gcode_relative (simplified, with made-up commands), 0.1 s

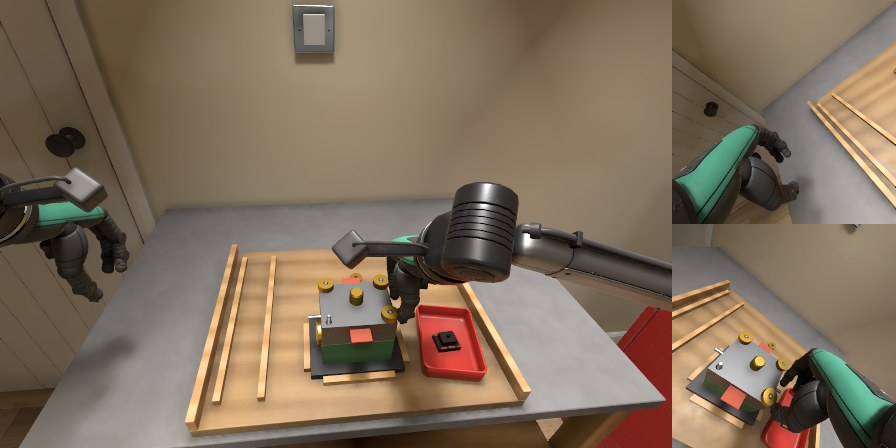R 457 -126 133, 0 0 -100, 100 1 0, 14, tips 15 26 124, 15 67 125, 6 44 74, -10 40 66, -22 39 59. L 482 256 186, 0 0 -100, -100 -1 0, 35, tips 15 -22 125, 24 -72 126, 7 -72 126, -10 -41 66, -21 -39 59. Base. Camera 152 -8 484, 82 -8 -57, -9 -100 1

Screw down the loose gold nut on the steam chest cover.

T1 G91 G1 X6.4 Y8.4 Z-0.2 A0.0 B0.0 C0.0 S14.0
T2 G91 G1 X0.0 Y0.0 Z0.0 A0.0 B0.0 C0.0 S35.1
